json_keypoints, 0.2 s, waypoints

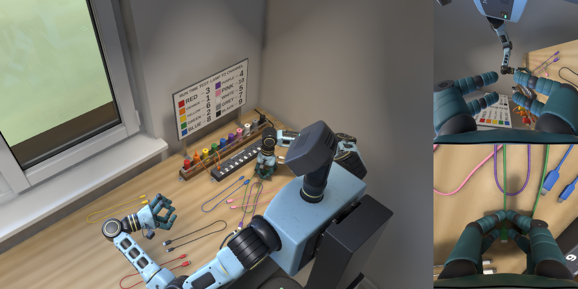R 433 -230 17, -4 7 -100, 88 48 0, 0, tips 19 -6 131, 19 7 132, -19 10 132, -19 -17 132. L 384 276 259, -28 -96 1, -17 5 -98, 19, tips 19 18 109, 19 -18 109, -19 -18 109, -19 18 109. Base. Camera -286 624 1294, 56 -44 -70, -64 -77 -2
{"right": {"points": [437.7, -237.7, 136.7, 424.5, -234.6, 17.1, 442.0, -225.1, 17.1], "thumb": [18.6, -6.3, 131.5], "index": [18.6, 7.1, 131.6], "middle": [-18.6, 10.0, 131.5], "ring": [-18.6, -17.2, 131.8]}, "left": {"points": [417.7, 390.9, 258.0, 380.2, 276.8, 239.2, 386.9, 275.0, 278.1], "thumb": [18.6, 17.8, 109.0], "index": [18.6, -17.8, 109.1], "middle": [-18.6, -18.1, 108.9], "ring": [-18.6, 18.2, 108.9]}, "base": [0.0, 0.0, 0.000]}

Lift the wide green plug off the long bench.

{"right": {"points": [438.3, -237.8, 136.7, 424.9, -233.2, 17.1, 442.5, -223.6, 17.2], "thumb": [18.6, 0.2, 128.7], "index": [18.6, -2.1, 127.6], "middle": [-18.6, 0.1, 127.9], "ring": [-18.6, -4.6, 128.1]}, "left": {"points": [418.7, 390.6, 257.9, 381.2, 276.4, 239.1, 388.0, 274.6, 278.0], "thumb": [18.6, 17.7, 108.8], "index": [18.6, -17.9, 109.0], "middle": [-18.6, -17.6, 108.8], "ring": [-18.6, 17.4, 108.9]}, "base": [0.1, 0.2, 0.000]}
